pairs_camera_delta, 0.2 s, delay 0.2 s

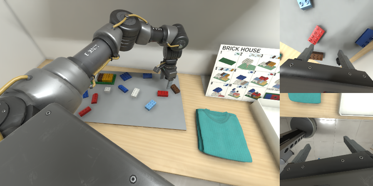R 486 257 206, 0 63 78, 100 -8 6, 110. L 153 -67 740, 0 63 77, -33 -73 60, 79. Base. Head 32 51. Camera 606, 0 -63 -78

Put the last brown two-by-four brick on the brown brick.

R: position x=+0 y=+0 z=+0 rotation rx=+0.0 ry=-0.1 rz=+0.0 | L: position x=+66 y=+16 z=+1 rotation rx=+0.5 ry=-2.3 rz=-3.4 | base forward=+0 left=+0 turn_left=+0.0
